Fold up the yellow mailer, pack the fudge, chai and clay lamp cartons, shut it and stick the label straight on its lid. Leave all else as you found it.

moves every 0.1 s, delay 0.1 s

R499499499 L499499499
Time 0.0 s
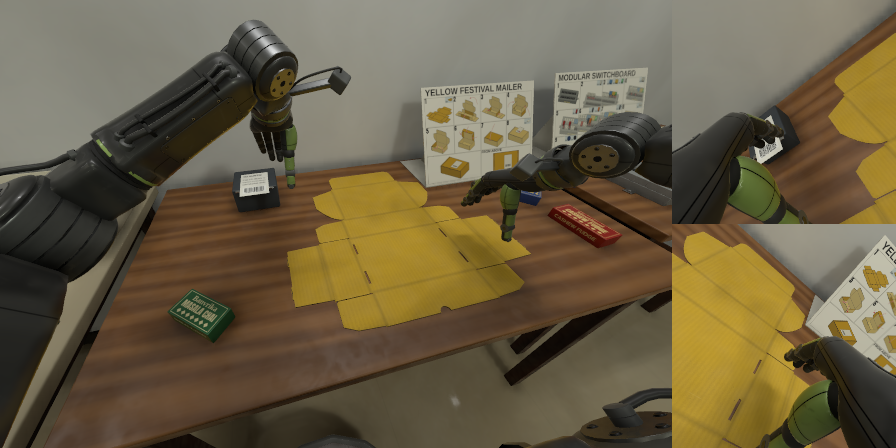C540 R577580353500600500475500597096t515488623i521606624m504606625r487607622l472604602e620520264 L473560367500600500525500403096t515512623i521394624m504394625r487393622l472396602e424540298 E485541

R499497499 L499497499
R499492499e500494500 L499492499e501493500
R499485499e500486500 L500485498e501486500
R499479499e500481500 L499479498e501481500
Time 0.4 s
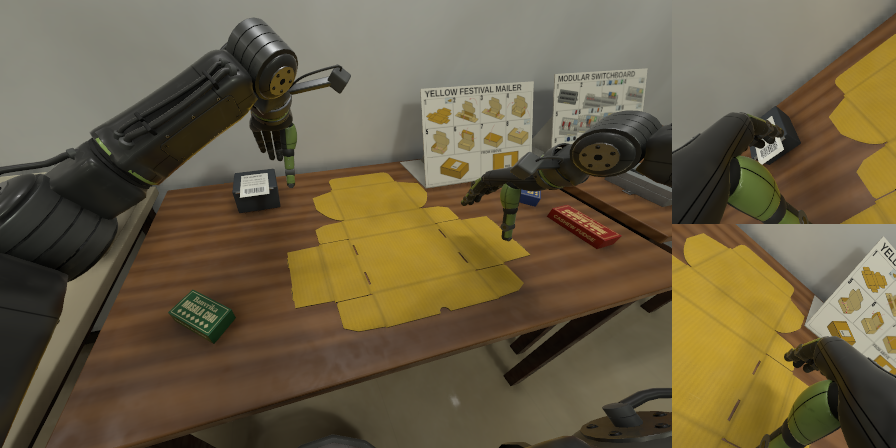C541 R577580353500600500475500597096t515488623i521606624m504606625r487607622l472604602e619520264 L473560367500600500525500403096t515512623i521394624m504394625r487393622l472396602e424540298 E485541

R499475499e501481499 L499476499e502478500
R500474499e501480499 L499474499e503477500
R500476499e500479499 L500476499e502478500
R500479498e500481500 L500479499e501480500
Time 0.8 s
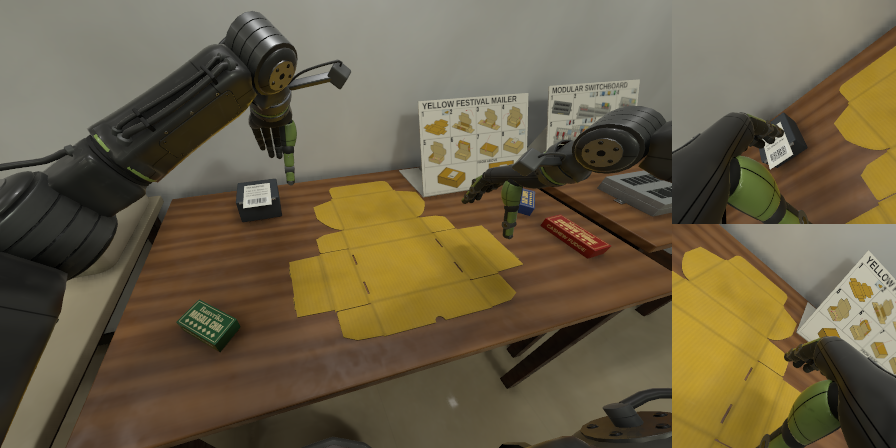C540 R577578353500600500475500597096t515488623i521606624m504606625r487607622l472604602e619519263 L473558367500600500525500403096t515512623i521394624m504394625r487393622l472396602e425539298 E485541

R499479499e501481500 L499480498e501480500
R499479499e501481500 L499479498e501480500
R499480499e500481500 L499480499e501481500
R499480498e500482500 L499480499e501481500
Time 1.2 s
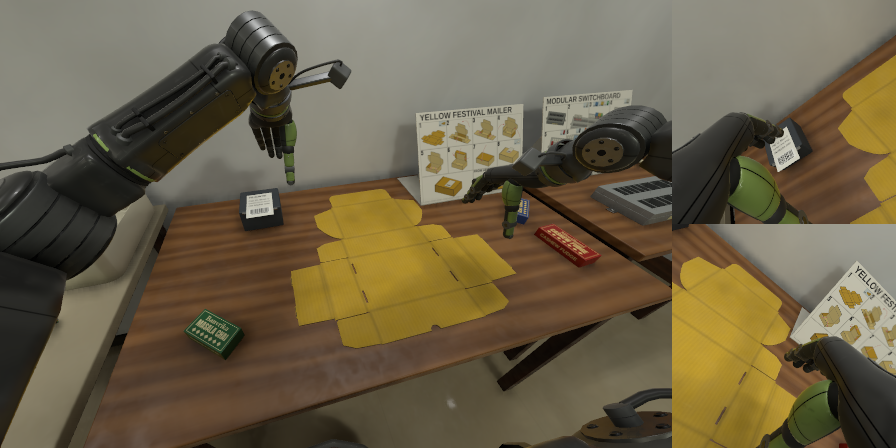C541 R577578353500600500475500597096t515488623i521606624m504606625r487607622l472604602e619519263 L473558367500600500525500403096t515512623i521394624m504394625r487393622l472396602e425539297 E485541

R499479498e501482500 L499480498e501481500
R499480499e501481500 L499480498e501481500
R499480499e500481501 L499480499e501481500
R500479499e500481500 L499480499e501480500
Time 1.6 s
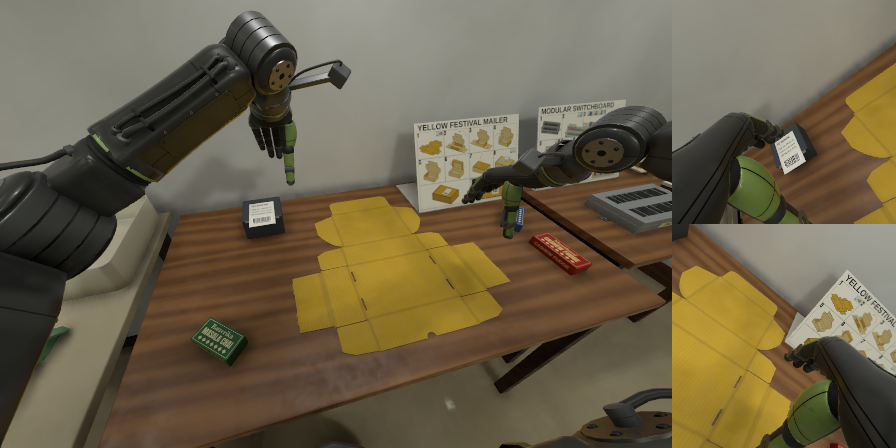C541 R577578353500600500475500597096t515488623i521606624m504606625r487607622l472604602e619519263 L473558367500600500525500403096t515512623i521394624m504394625r487393622l472396602e424539297 E485541

R500480499e501482500 L500480498e501481500
R499482498e501482501 L500482498e501482501
R499486498e501483501 L499487499e500485501
R499492499e500490501 L499493499
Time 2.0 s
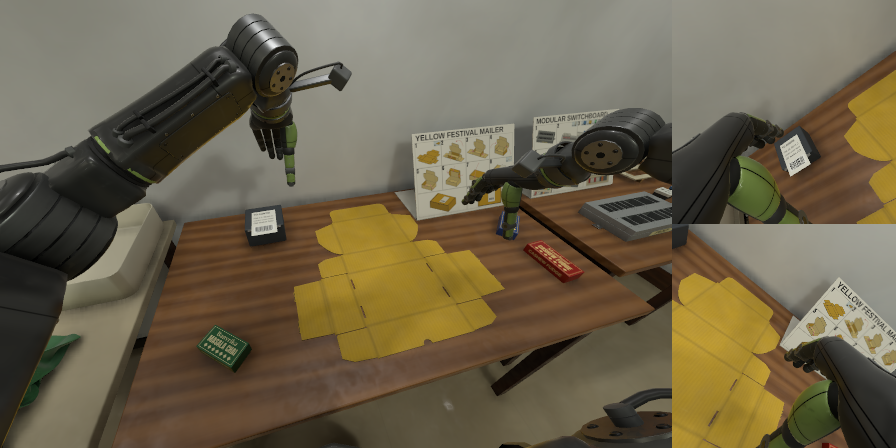C541 R577580353500600500475500597096t515488623i521606624m504606625r487607622l472604602e620520263 L473560367500600500524500403096t515512623i521394624m504394625r487393622l472396602e424540297 E485541

hold
hold
L499497498
hold
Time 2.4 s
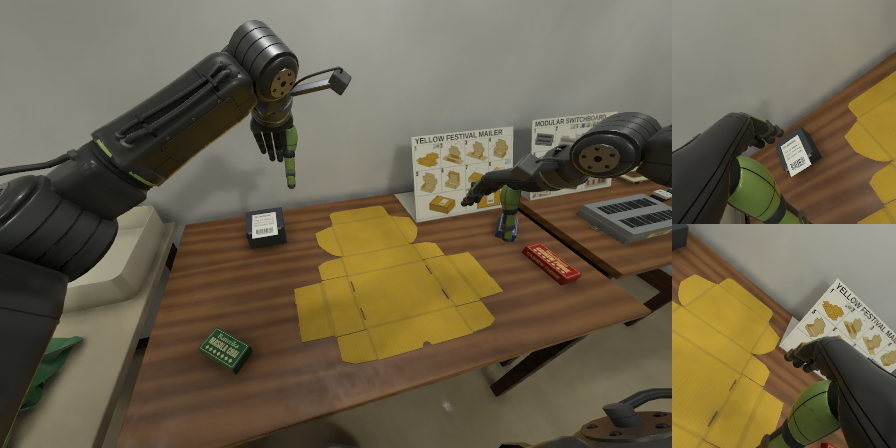C541 R577580353500600499475501597096t515488623i521606624m504606625r487607622l472604602e620520263 L473560367500600500525500403096t515512623i521394624m504394625r487393622l472396602e424540297 E485541

hold
Lm500503500
Li498500500m500520498r500513502l500503502
Li496500500m500547483r500540494l502524507
Li495500500m502556459r502561468l506556494
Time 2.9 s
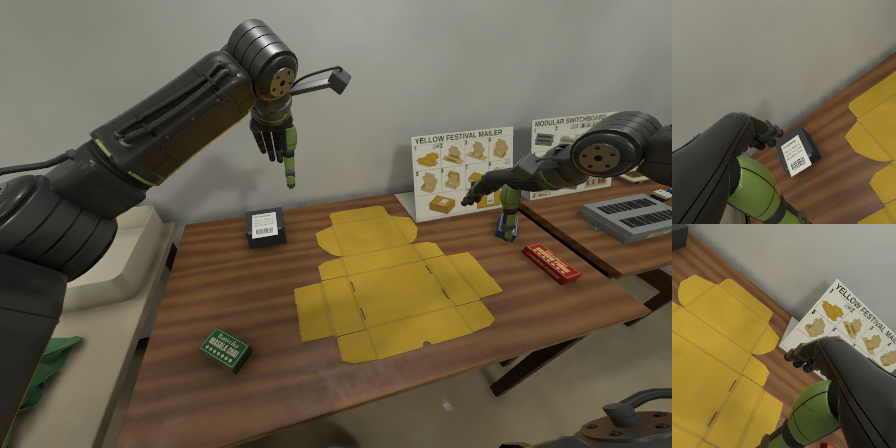C541 R577580353500600500475500597096t515488623i521606624m504606625r487607622l472604602e620520263 L473560367500600500525500403091t515512623i519394624m504417622r487410623l472402606e424540297 E485541

Lm502540454r503551450l507561465
Li498500500m502516467r502525452l504539454
Lr501505474l502510464
Lm500500496l500499488
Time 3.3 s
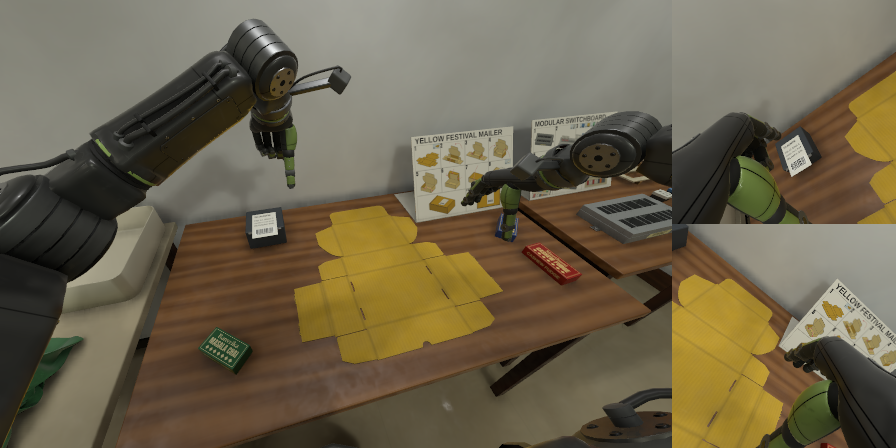C541 R577580353500600500475500597096t515488623i521606624m504606625r487607622l472604602e619520263 L473560367500600500525500403071t515512623i516396624m506456577r490460571l478463569e424540297 E485541

Lr500500498l501500497
Rm500497500 Lr500500499l501500498
Ri498500500m500480498r500487501l500497502 Ll500499497
Ri496500500m501453483r500460494l502476507
Ri495500500m502444459r502439468l506444494
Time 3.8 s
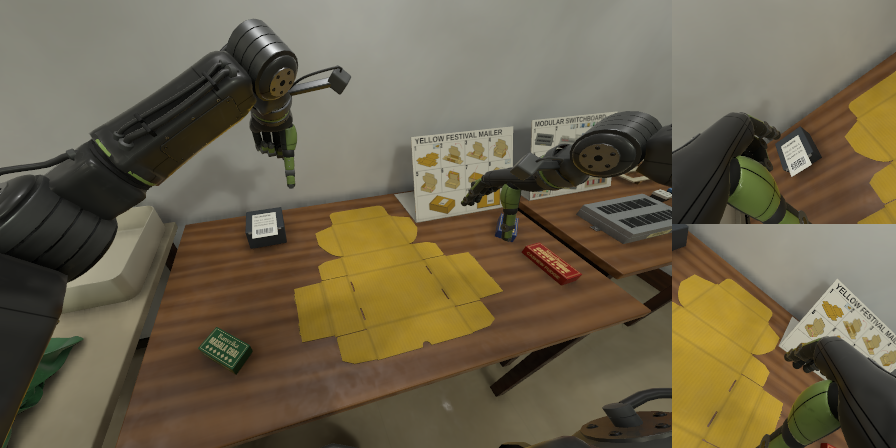C541 R577580353500600500475500597096t515488623i520606624m504593624r487599622l472602603e619520263 L473560367500600500525500403072t515512623i516395624m506456575r490460566l479461560e424540297 E485541

Rm502460454r503449451l507439465
Ri498500500m501484467r502475453l504461454
Rm501497486r501495474l502490464
Rr500500490l500501488
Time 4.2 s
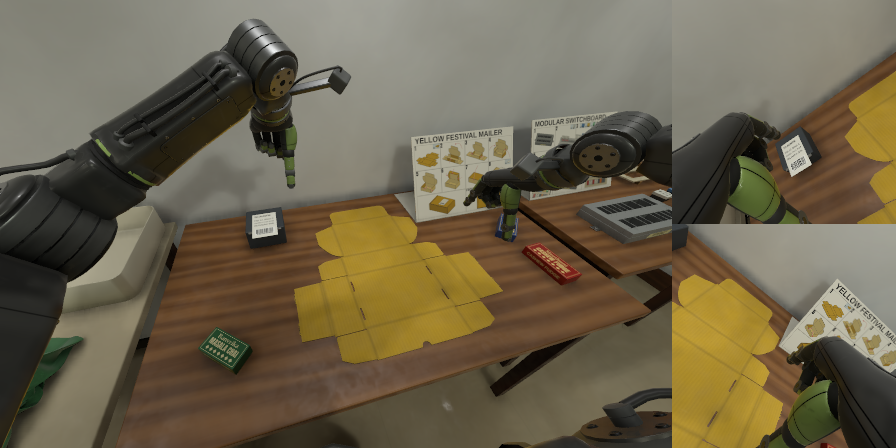C541 R577580353500600500475500597071t515488623i516604624m506544579r490540576l479538575e619520263 L473560367500600500525500403072t515512623i516395624m506456575r490460566l478461560e424540297 E485541

Rr500500498l501500497
Rr500500499l501500498 B500497500
Rl500501497 B499490500
B499481500
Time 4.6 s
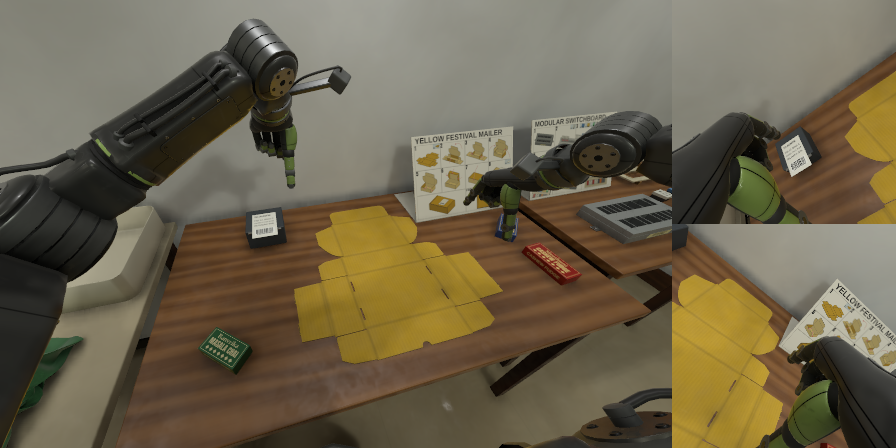C540 R577580353500600500475500597072t515488623i516605624m506544575r490540567l479538561e621520264 L473560367500600500525500403072t515512623i516395624m506456575r490460566l478461560e426540298 E485541

B498472500
B497464499
B497457499
B497452499
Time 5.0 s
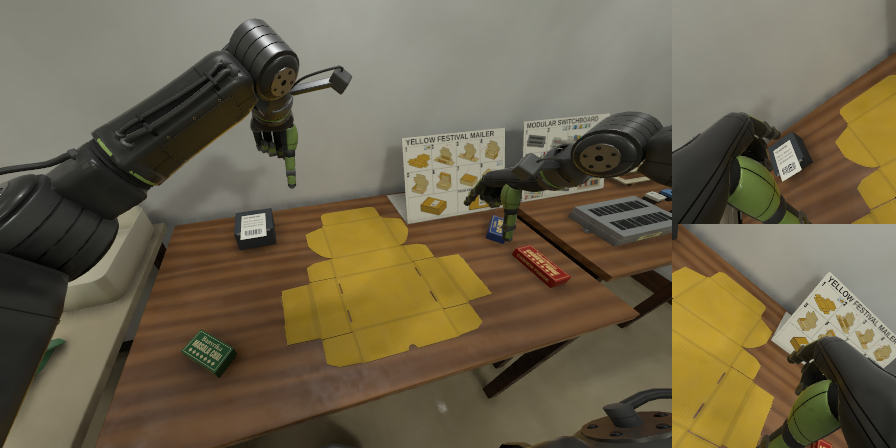C541 R577580353500600500475501597072t515488623i516605624m506544575r490540566l478539560e623520264 L473560367500600500525500403072t515512623i516395624m506456575r490460566l478461560e428540298 E485541

B496448499
B496446499
B496445500
B496446500
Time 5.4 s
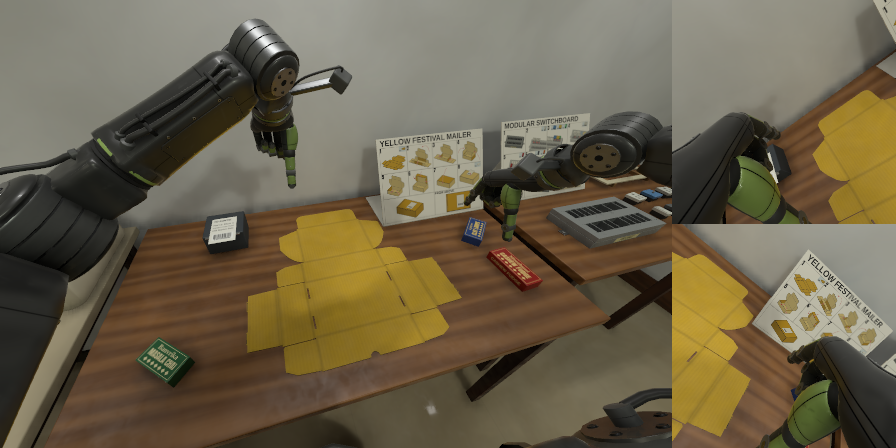C541 R577580353500600500475500597072t515488623i516605624m506544575r490540566l478539560e623520264 L473560367500600500525500403072t515512623i516395624m506456575r490460566l478461560e427540298 E485541

B496448499
B497451499
B497456499
B497462499
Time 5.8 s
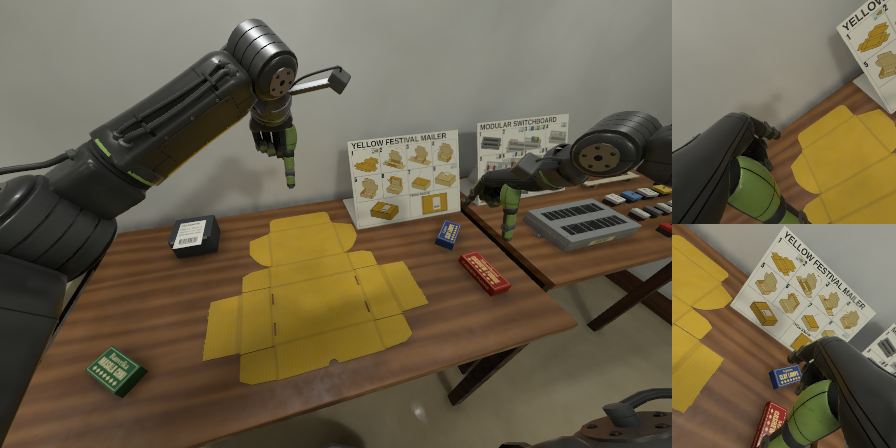C541 R576580353500600500475500597072t515488623i516605624m506544575r490540566l478539560e621519264 L473560367500600500525500403072t515512623i516395624m506456575r490460566l478461560e425540298 E485541

B498470499
B499478500
B499486500
hold
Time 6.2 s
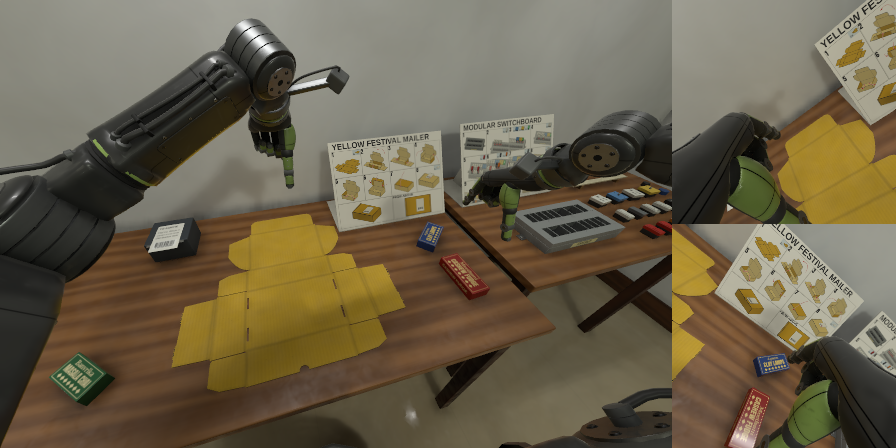C541 R576580352500600500475500597072t515488623i516605624m506544575r490540566l478539560e619519263 L472560367499600500525500403072t515512623i516395624m506456575r490460566l478461560e423540297 E485541

hold
hold
hold
hold
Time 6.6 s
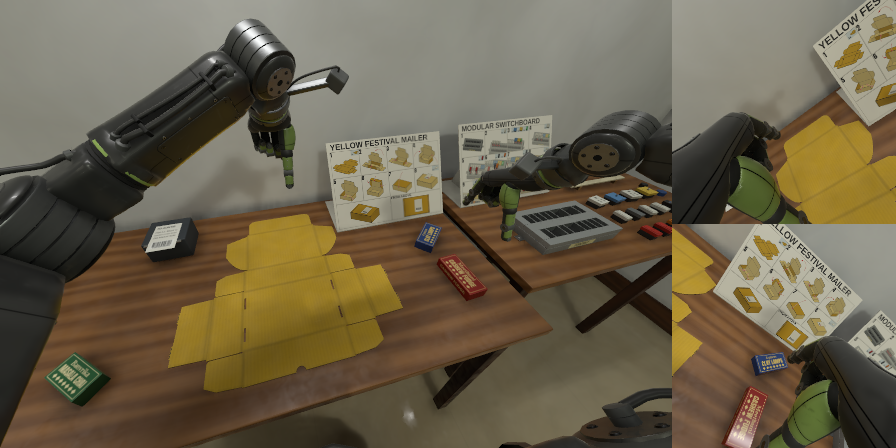C541 R576580353500600500475500597072t515488623i516605624m506544575r490540566l478539560e620519264 L472560367500600500525500403072t515512623i516395624m506456575r490460566l478461560e424540297 E485541

hold
hold
hold
hold
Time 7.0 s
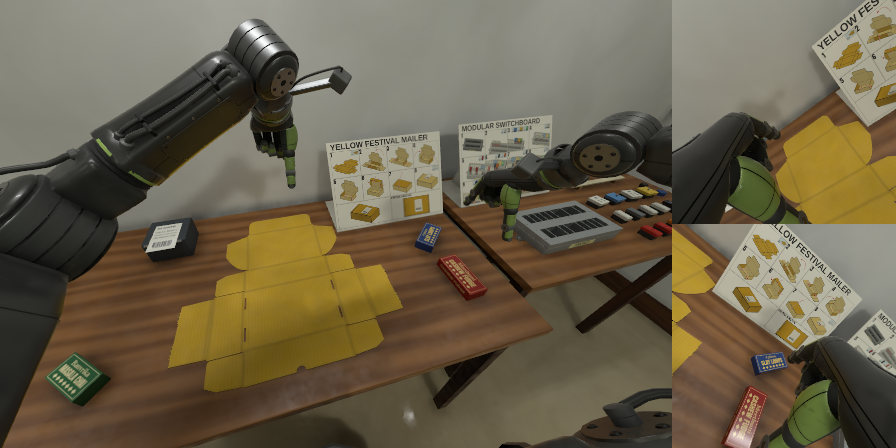C541 R577580353500600500475500597072t515488623i516605624m506544575r490540566l478539560e619520263 L473560367500600500525500403072t515512623i516395624m506456575r490460566l478461560e424540297 E485541

hold
R487508493499491499500t500506502i500494502 L488512483499509501500t500494502i500506502
R475517487498483497500t500512501i500489501 L477526468497517501500t500488501i500511501
R469520484498480496500i500488501 L470533462496520501500i500512501
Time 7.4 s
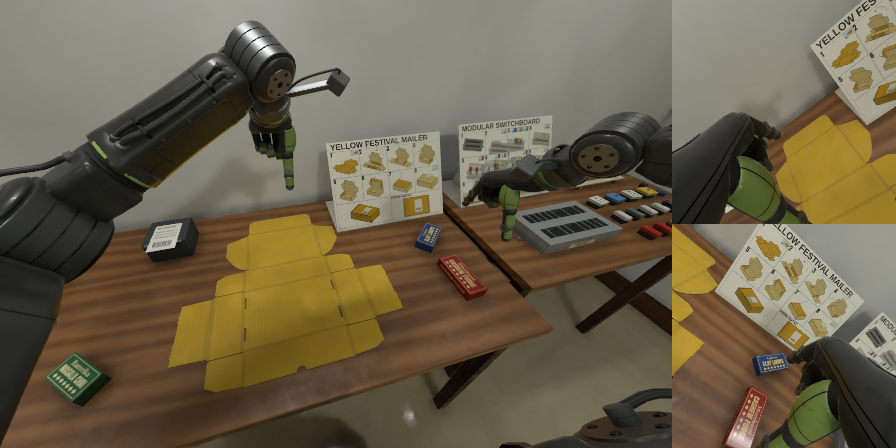C541 R573583351501600498466502594068t515490624i516602625m506544575r490540566l478539560e620522266 L469564362498600499516499401068t515510624i516398625m506456575r490460566l478461560e414546295 E485541

R469518484498480497500t500511499i500489496 L470532462496521501500t500489499i500511496
R471519484497480497500t500509495i500488489 L472532461496521502500t500491495i500512489
R472520484497480497500t500511489i500487483 L473532461495521502500t500489489i500513483
R471520484497479497500t501512484i501489486 L473532462495521502500t501488484i501511486e461521468
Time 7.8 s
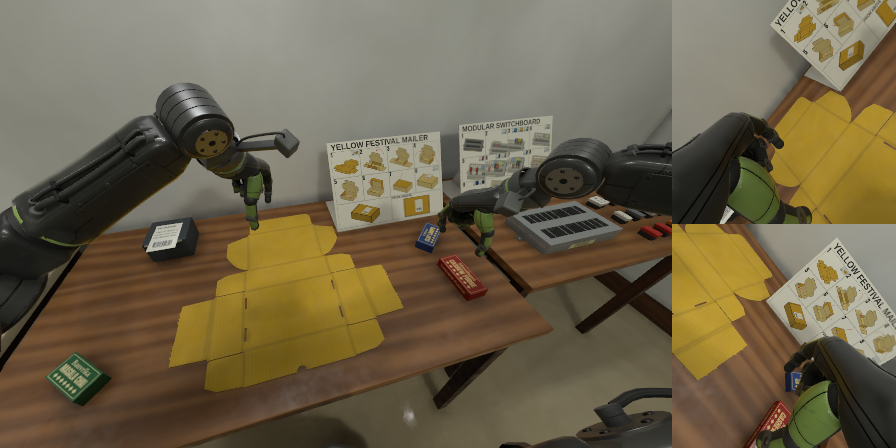C541 R561591345508600496440508580043t515506622i516584618m506544575r490540566l478539560e621528272 L458578346495600494485493401043t515494622i516416618m506456575r490460566l478461560e395558284 E485541

R470520484497479497500t501510487i501491493 L472532462496521501500t501490487i501509493
R470520484498480497500t500507492i500497498 L472532461496520501500t500493492i500503498
R470520484498480497500t500503497i500497500 L472533461495520502500t500497497i500503500
R471519484497480497500 L473532462495521502500
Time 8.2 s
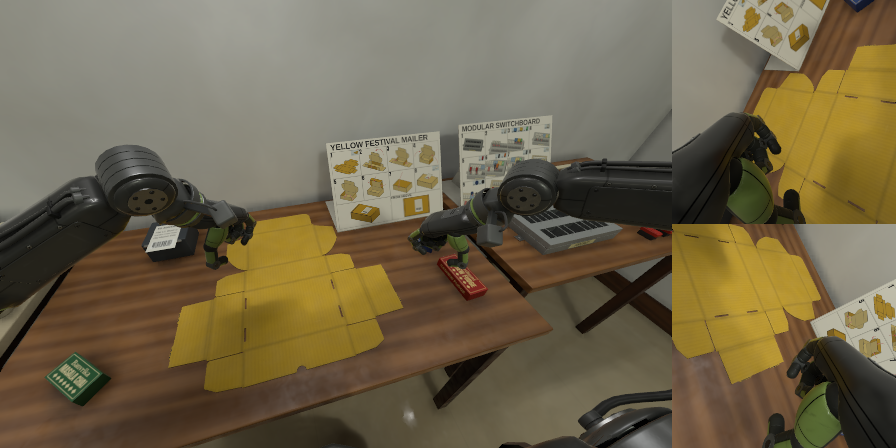C541 R548601338514599495419514557026t516518607i516574608m506544575r490540566l478539560e616525283 L446592329490599490456487411026t516482607i516426608m506456575r490460566l478461560e380566268 E485541

R471520484497480498500t500505499i501495499m500500498r500500499l501500499 L473532462495521502500t500495499i501506499m500500498r500500499l501500499
R470520484498480498500t500503500i500499500m500500499r500500499l501500500 L472532462496520501500t500497500i500501500m500500499r500499500l501500500
R470521483498480497500t500506499i501494498m500500499r500500499l500500499 L473533462496520501500t500494499i501505498m500500499r500500499l501500499
R471525483497480497500t501500500i500502500m500500501r500500501l500500501 L474536463496520502500t501500500i499498500m500500501r500500501l500500501
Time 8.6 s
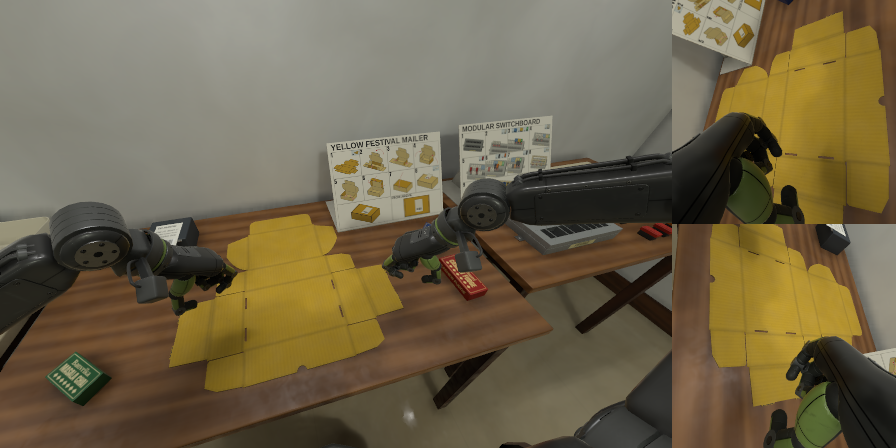C540 R536610332520598497407520529021t516522606i517571607m506544573r490540566l479539559e604521297 L434607312485598487432480430021t516478606i517429607m506456573r490460566l479461559e371571249 E485541

R472532485497481498500 L478541467496518502500t500501500
R479543490498487499500t500498501 L488549480497512501500i499497501
R488549494 L498552492
R496533497500499501500 L502534498500502501500i500499500e502509498
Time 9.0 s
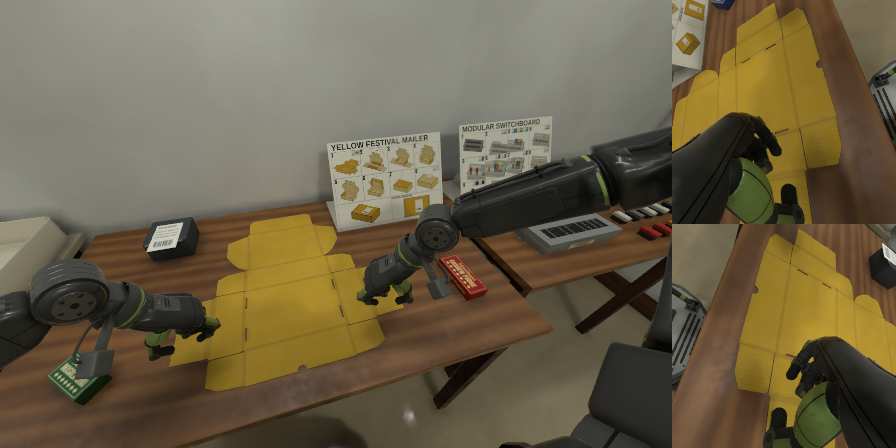C540 R526626327525597498403525506022t517522606i517572607m506544574r490540567l479539560e590526312 L427626301480597487419476447022t516479606i517428607m506456574r490460567l479461560e370576239 E485541

R500510498
L501499499
hold
hold
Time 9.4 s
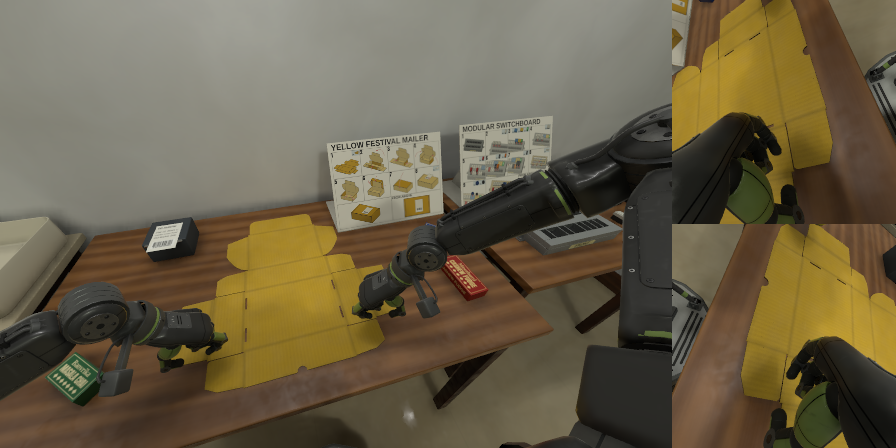C540 R525632326524597499403524506022t517521607i517573607m506544574r490540567l479539560e589527313 L428632301480597487418476448022t516479606i517427607m506456574r490460567l479461560e369576239 E485541

hold
L500498500
R501499500
hold
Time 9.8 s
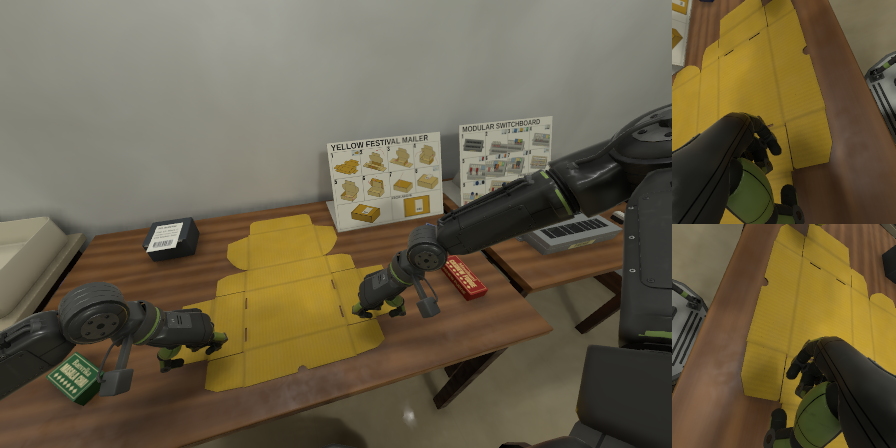C540 R525632326524597499403524506022t517521607i517573607m506544574r490540567l479539560e589527313 L428632301480597487418476448022t516479606i517427607m506456574r490460567l479461560e370576239 E485541

hold
hold
E508502
E528509
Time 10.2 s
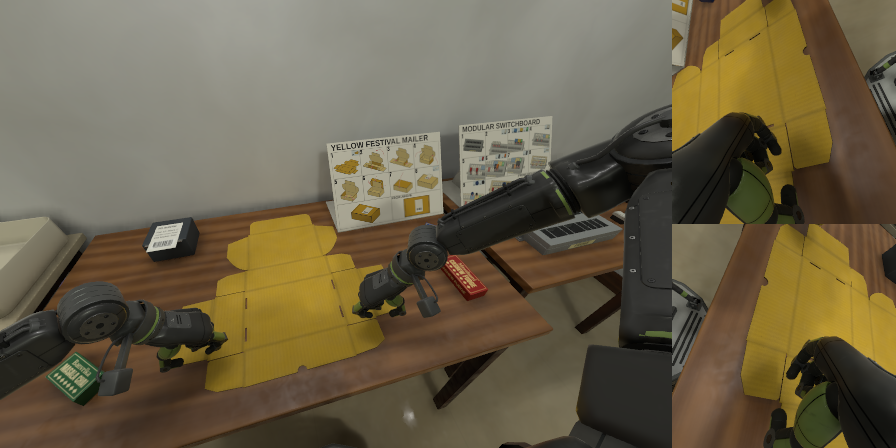C540 R525632326524597499403524506022t517521607i517573607m506544574r490540567l479539560e589527313 L428632301480597487418476448022t516479606i517427607m506456574r490460567l479461560e370576239 E485541

E550515
E559518
E546514
hold
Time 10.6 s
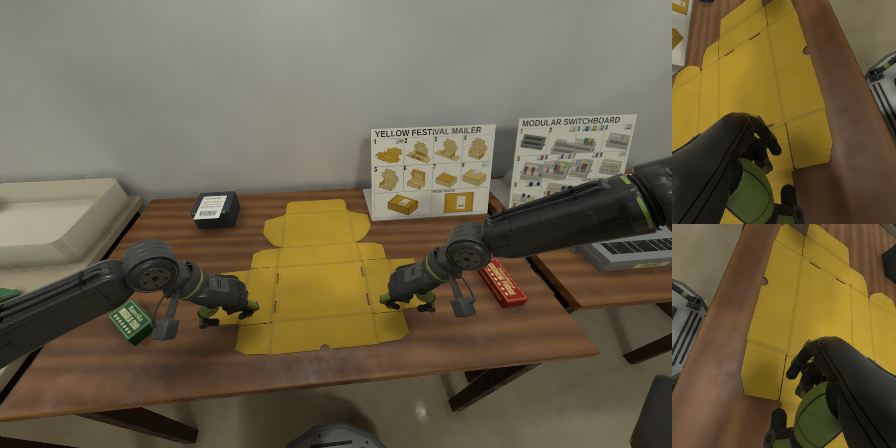C544 R545631319523597493407524527022t517521607i517573607m506544574r490540567l479539560e605526292 L444631315477597492409476467022t516479606i517427607m506456574r490460567l479461560e374575267 E498544

hold
hold
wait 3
Li502504502
Li504507503
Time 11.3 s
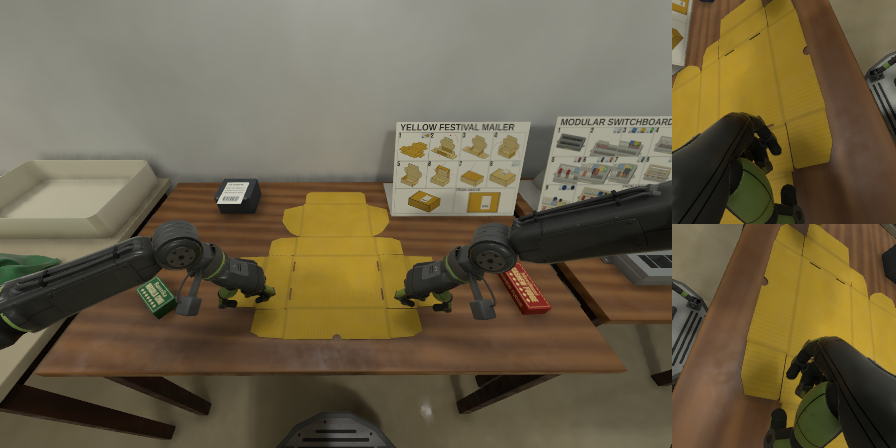C545 R548630317523597493408524530022t517521607i517573607m506544574r490540567l479539560e607525288 L447630317477597493408476470022t516479606i517427607m506456574r490460567l479461560e376574272 E500545

Li504512494
Li503513494
Li502512493
Li500511492
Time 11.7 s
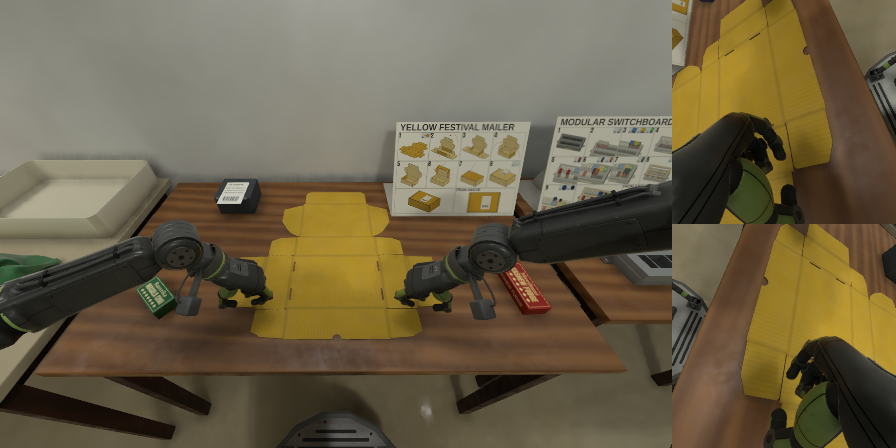C545 R548630317523597493408524530022t517521607i517573607m506544574r490540567l479539560e607525288 L447630317477597493408476470015t516479606i521441604m506456574r490460567l479461560e376574272 E500545

Li499510491
Li499509491
Li499508490
Li499507490
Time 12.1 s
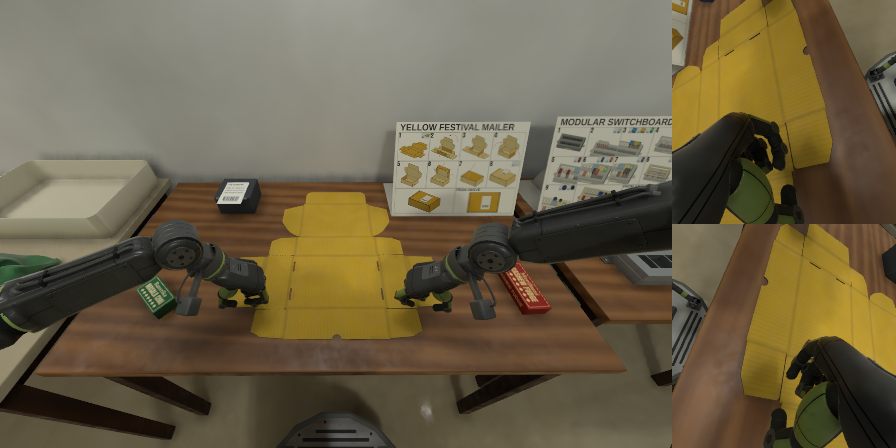C545 R548630317523597493408524530022t517521607i517573607m506544574r490540567l479539560e607525288 L447630317477597493408476470009t516479606i521454593m506456574r490460567l479461560e376574272 E500545

Li499506490
Li499505489
Li500504489
Li500503489
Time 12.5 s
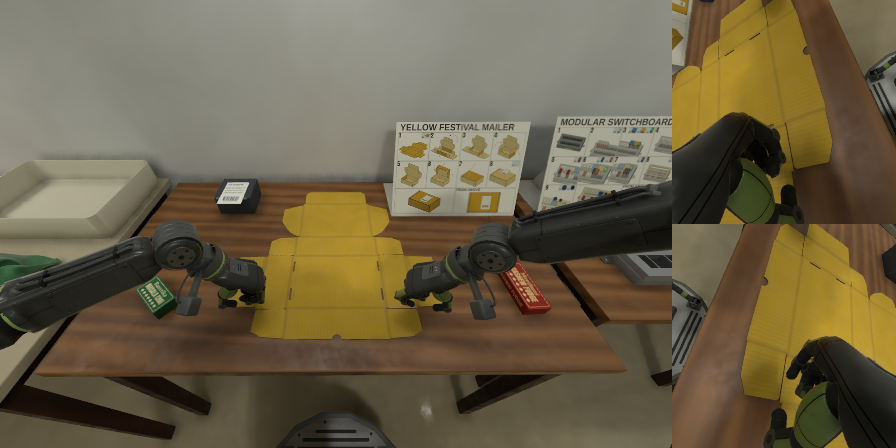C545 R548630317523597493408524530022t517521607i517573607m506544574r490540567l479539560e607525288 L447630317477597493408476470005t516479606i520461579m506456574r490460567l479461560e376574272 E500545

Li500501491
L501499498i500499493
Li500498495
Li501497496
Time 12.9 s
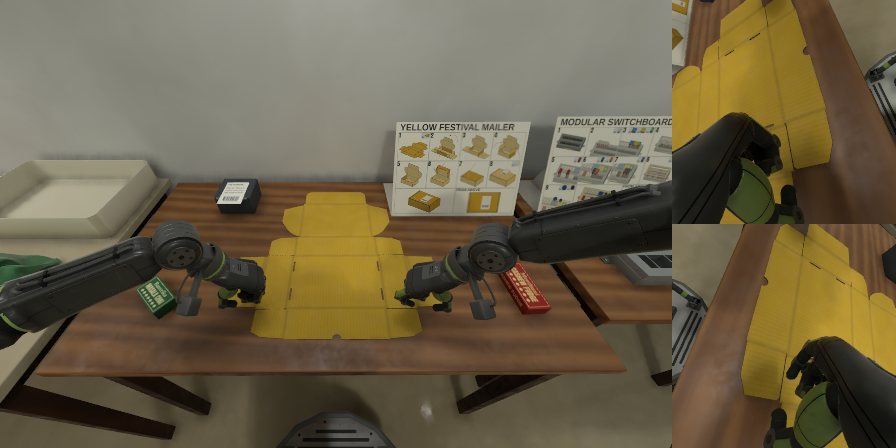C545 R548630317523597493408524530022t517521607i517573607m506544574r490540567l479539560e607525288 L448630317477597493408476470005t516479606i520462568m506456574r490460567l479461560e376574272 E500545

Li501497496
Li501497497
Ri504493503
Ri504488495
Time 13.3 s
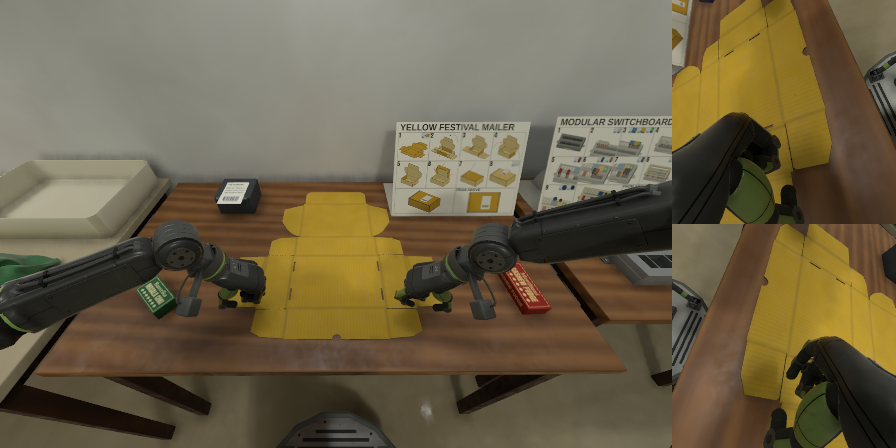C545 R548630317523597493408524530022t517521607i517572607m506544574r490540567l479539560e607525288 L448630317477597493408476470007t516479606i521458563m506456574r490460567l479461560e376574272 E500545

Ri504487494
Ri502488493
Ri501489492
Ri500490492
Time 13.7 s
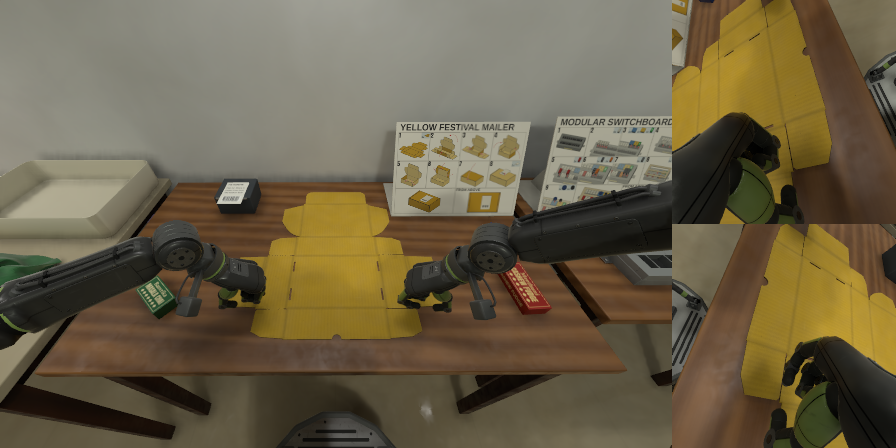C545 R548630317523597493408524530014t516521607i522557602m506544574r490540567l479539560e607525288 L448630317477597493408476470007t516479606i521458563m506456574r490460567l479461560e376574272 E500545

Ri499491491
Ri498492491
Ri498493490
Ri499494490
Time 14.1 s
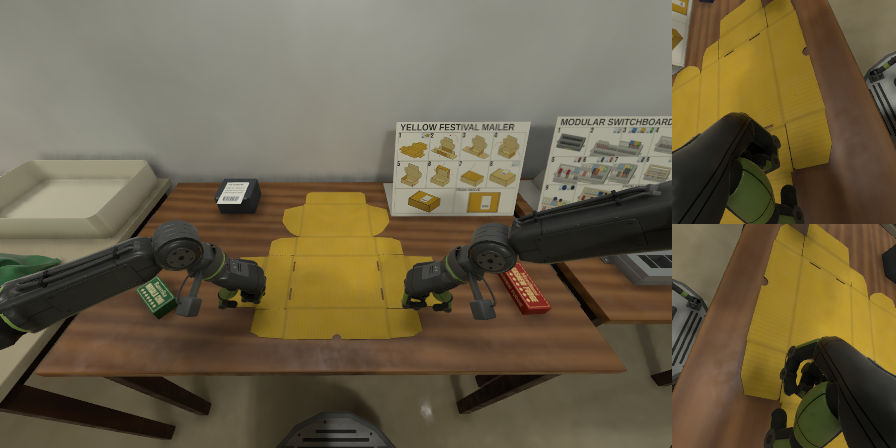C545 R548630317523597493408524530008t516521607i521545590m506544574r490540567l479539560e607525288 L448630317477597493408476470007t516479606i521458563m506456574r490460567l479461560e376574272 E500545

Ri499495490
Ri500496490
Ri500497490
Ri500498490
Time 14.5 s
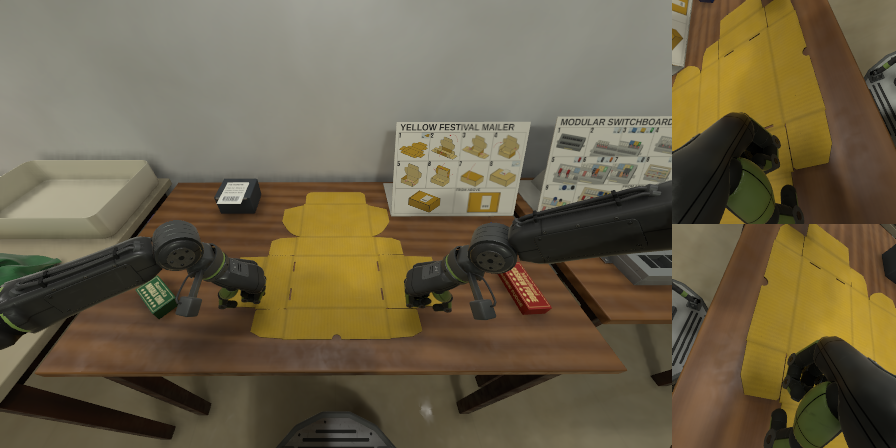C545 R548630317523597493408524530005t516521607i520539577m506544574r490540567l479539560e607525288 L448630317477597493408476470007t516479606i521458563m506456574r490460567l479461560e376574272 E500545

Ri500500492
R500499498i500501494
Ri500503496
Ri501503497
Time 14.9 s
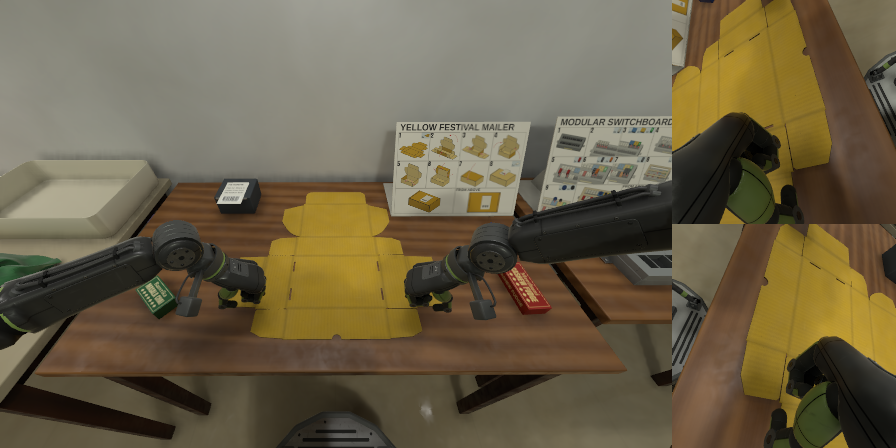C545 R548630317523597493408524530005t516521607i520539567m506544574r490540567l479539560e607525288 L448630317477597493408476470007t516479606i521458563m506456574r490460567l479461560e376574272 E500545

Ri501503497
hold
hold
R502499500500500499500
R506498501501501499500
